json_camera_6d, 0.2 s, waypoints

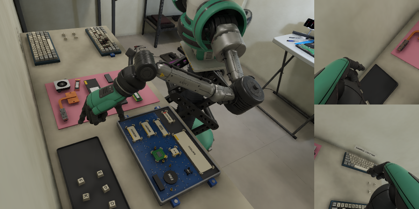R -241 -470 946, -14 73 67, -98 1 -21, 96, tips 15 -12 123, 21 106 124, 4 106 125, -13 107 122, -28 104 102. L -160 44 628, -14 73 67, 97 -4 25, 71, tips 16 12 123, 15 -105 124, 6 -44 74, -10 -40 66, -22 -39 60. Base. Camera 620, 14 -73 -67
{"right": {"position": [-0.241, -0.470, 0.946], "rotation": [0.165, 0.687, -0.707, -0.977, 0.014, -0.214], "gripper": 0.096, "thumb": [0.015, -0.012, 0.123], "index": [0.021, 0.106, 0.124], "middle": [0.004, 0.106, 0.125], "ring": [-0.013, 0.107, 0.122], "little": [-0.028, 0.104, 0.102]}, "left": {"position": [-0.160, 0.044, 0.628], "rotation": [-0.214, -0.685, 0.696, 0.967, -0.044, 0.253], "gripper": 0.071, "thumb": [0.016, 0.012, 0.123], "index": [0.015, -0.105, 0.124], "middle": [0.006, -0.044, 0.074], "ring": [-0.010, -0.040, 0.066], "little": [-0.022, -0.039, 0.060]}, "base": [0.000, 0.000, 0.000]}

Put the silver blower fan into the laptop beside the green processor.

{"right": {"position": [-0.241, -0.470, 0.946], "rotation": [0.165, 0.687, -0.707, -0.977, 0.014, -0.214], "gripper": 0.096, "thumb": [0.015, -0.012, 0.123], "index": [0.021, 0.106, 0.124], "middle": [0.004, 0.106, 0.125], "ring": [-0.013, 0.107, 0.122], "little": [-0.028, 0.104, 0.102]}, "left": {"position": [-0.163, 0.041, 0.631], "rotation": [-0.209, -0.688, 0.695, 0.967, -0.041, 0.251], "gripper": 0.072, "thumb": [0.015, 0.012, 0.123], "index": [0.015, -0.105, 0.124], "middle": [0.006, -0.044, 0.075], "ring": [-0.010, -0.040, 0.067], "little": [-0.021, -0.039, 0.060]}, "base": [0.000, 0.000, 0.000]}
